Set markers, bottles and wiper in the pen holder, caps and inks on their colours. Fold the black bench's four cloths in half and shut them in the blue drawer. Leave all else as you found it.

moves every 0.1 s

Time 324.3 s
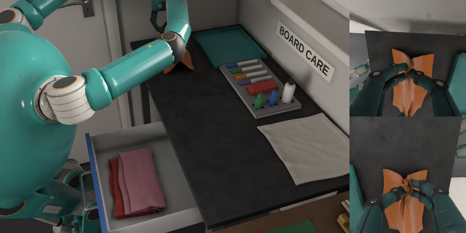C543 R502685542500600500405500469003t500490643i512511645m488511645e496633468 L485680588500600500595500531000t500507643i512492645m488492645e413616569

R499479498 L499479498
R498480496e501486496 L497479496
R496480493 L496479493
R494480488 L494480488
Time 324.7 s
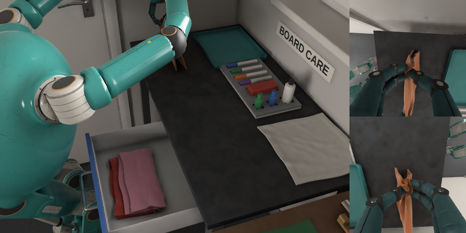C543 R500676540500600501405500469003t500490643i512511645m488511645e496628466 L483671586500600500595500531000t500507643i512492645m488492645e411611569

R493481484 L493481485
R494483483 L492483484
R494485485 L493485485
R495489489 L495489489
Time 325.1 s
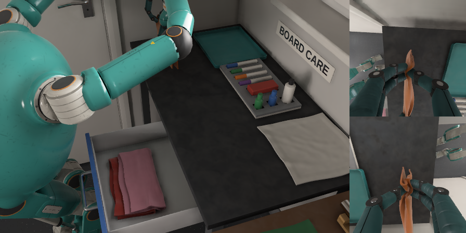C543 R497668533500600501405500469003t500490643i512511645m488511645e500624460 L481663579500600500595500531000t500507643i512492645m488492645e407605569

R496492492 L496492492
R498496496 L498496496
hold
hold
